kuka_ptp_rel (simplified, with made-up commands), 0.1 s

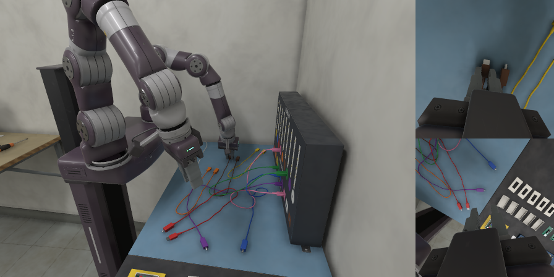R joints 29 -1 14 125 22 39 -89, 341 -287 262, 18 17 -97, 68 -73 0, 26. L joints 5 14 76 72 -60 25 135, 383 299 18, 5 37 -93, 99 -12 1, 15. Torso joints 729. Base. Camera 464 -731 562, -17 90 -40, 98 17 -3

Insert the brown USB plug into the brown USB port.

R: PTP_REL {A1 0.03, A2 0.03, A3 0.02, A4 -0.01, A5 0.03, A6 -0.02, A7 -0.06}
L: PTP_REL {A1 -1.27, A2 -3.30, A3 -1.20, A4 3.47, A5 0.74, A6 0.41, A7 -2.25}
L: GRIP(0.4)
